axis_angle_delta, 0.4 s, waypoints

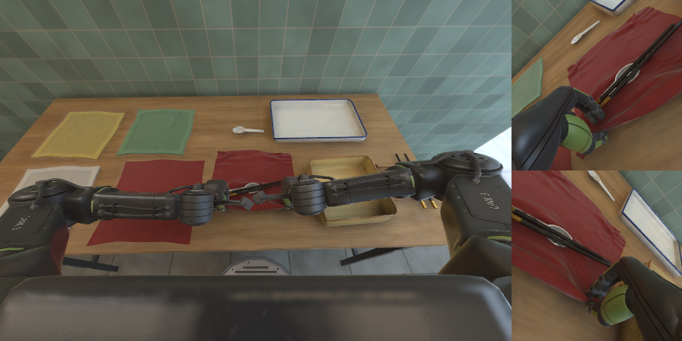R 332 -102 21, -14 -5 -99, 99 1 -14, 0, tips 16 32 123, 23 45 124, 7 45 124, -10 43 56, -22 42 51. L 328 104 20, -7 -1 -100, -100 0 7, 17, tips 15 -31 124, 24 -63 125, 6 -63 125, -10 -40 66, -22 -39 60. Base. Head 0 57. Camera 92 0 584, 54 0 -84, 0 -100 0

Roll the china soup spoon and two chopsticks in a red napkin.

right position: 0.0 0.0 0.0; rotation: 0.11 0.02 0.99 4.5; thumb: 0.1 1.3 -0.4; index: -0.3 -0.6 -0.3; middle: -0.1 -0.5 -0.3; ring: 0.0 0.0 0.0; little: 0.0 0.0 0.0
left position: -0.2 1.6 0.4; rotation: -0.72 -0.69 -0.01 1.6; gripper: 1.7; thumb: 0.0 0.0 0.0; index: 0.0 0.0 0.0; middle: 0.0 -0.1 0.0; ring: 0.0 0.0 0.0; little: 0.1 0.0 0.0
base: 0.0 0.0 0.0
